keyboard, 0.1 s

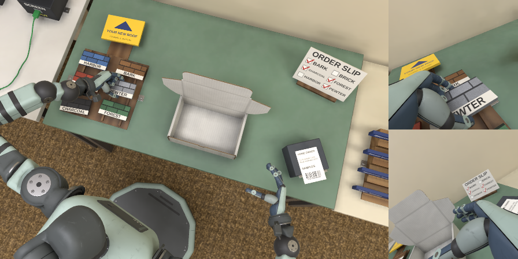R 182 977 85, -73 12 67, 68 8 73, 81, tips 13 -10 103, 18 89 104, 3 90 105, -11 90 102. L -289 1131 430, 52 84 -14, -28 1 -96, 35, tips 13 -6 104, 12 -71 105, 5 -37 57, -8 -34 51. Base. Camera 1190, -1 97 23, 100 1 0

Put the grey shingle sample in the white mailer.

L> d16 r9 s9 x15 middle 0 0 -2 ring 0 0 -1
